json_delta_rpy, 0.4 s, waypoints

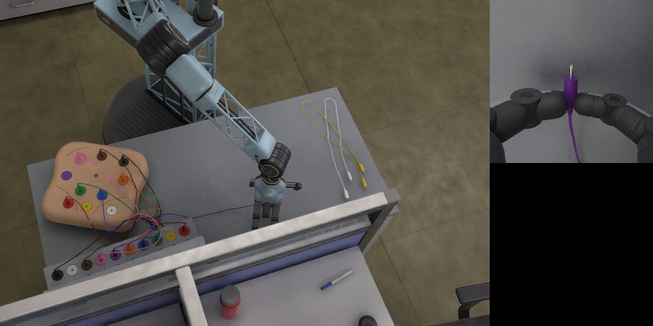R 240 781 40, 7 5 -100, 80 60 9, 4, tips 0 -15 157, 30 98 175, 0 12 159, -30 101 174. Base. Camera 952 1186 1811, -39 -28 -88, -67 74 6

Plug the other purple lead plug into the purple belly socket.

{"arm": {"position": {"x": 59.3, "y": -67.6, "z": 42.1}, "rotation": {"roll": -0.3, "pitch": 0.4, "yaw": 19.8}, "grip": 0.00, "thumb": {"thumb_x": 0.0, "thumb_y": 10.5, "thumb_z": -5.3}, "index": {"index_x": 0.0, "index_y": -3.0, "index_z": 1.0}, "middle": {"middle_x": 0.0, "middle_y": -18.0, "middle_z": -10.0}, "ring": {"ring_x": 0.0, "ring_y": -6.3, "ring_z": 2.8}}}
